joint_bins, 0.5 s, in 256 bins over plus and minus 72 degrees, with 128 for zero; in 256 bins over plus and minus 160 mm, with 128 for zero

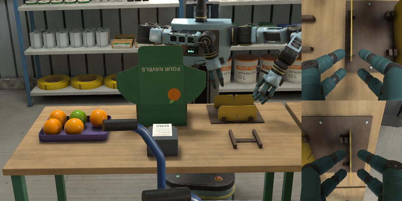R joints 104 9 -94 90 109 -74 -109, 407 102 136, -5 25 -97, -99 -14 2, 17, tips 19 -17 131, 19 17 131, -19 17 131, -19 -17 131. L joints 108 64 -111 85 -54 73 -158, 524 285 114, 6 -50 -87, -99 -13 0, 20, tips 19 18 131, 19 -18 131, -19 -17 131, -19 18 131. Torso joints 603. Base. Camera 2299 110 792, -92 -16 -36, -16 99 -3

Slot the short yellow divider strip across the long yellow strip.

124 124 126 125 125 131 129 39 128 128 128 128 128 128 128 128 128 128 128 128 128 128 128 128 128 128 128 46 128 128 128 128 128 128 128 128 128 128 128 128 128 128 128 128
